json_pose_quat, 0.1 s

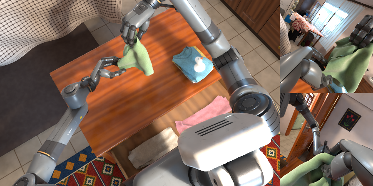R 521 -107 1133, -17 35 -92, -9 93 37, 0, tips 19 41 121, 24 57 125, 6 55 124, -13 49 121. L 515 -45 1012, -40 -89 -21, -91 41 0, 15, tips 17 -33 122, 25 -64 124, 6 -65 124, -14 -66 121. Base. Camera 110 117 1834, 31 -18 -93, -53 -85 -1
{"right": {"position": [0.521, -0.107, 1.133], "rotation": [0.076, 0.058, -0.978, -0.184], "gripper": 0.000, "thumb": [0.019, 0.041, 0.121], "index": [0.024, 0.057, 0.125], "middle": [0.006, 0.055, 0.124], "ring": [-0.013, 0.049, 0.121]}, "left": {"position": [0.515, -0.045, 1.012], "rotation": [0.529, 0.420, -0.653, 0.342], "gripper": 0.015, "thumb": [0.017, -0.033, 0.122], "index": [0.025, -0.064, 0.124], "middle": [0.006, -0.065, 0.124], "ring": [-0.014, -0.066, 0.121]}, "base": [0.000, 0.000, 0.000]}

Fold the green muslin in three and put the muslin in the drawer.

{"right": {"thumb": [0.021, 0.066, 0.109], "index": [0.022, 0.035, 0.115], "middle": [0.006, 0.045, 0.119]}, "left": {"gripper": 0.011, "thumb": [0.017, -0.038, 0.121], "index": [0.025, -0.060, 0.124], "middle": [0.006, -0.062, 0.124], "ring": [-0.014, -0.063, 0.121]}}
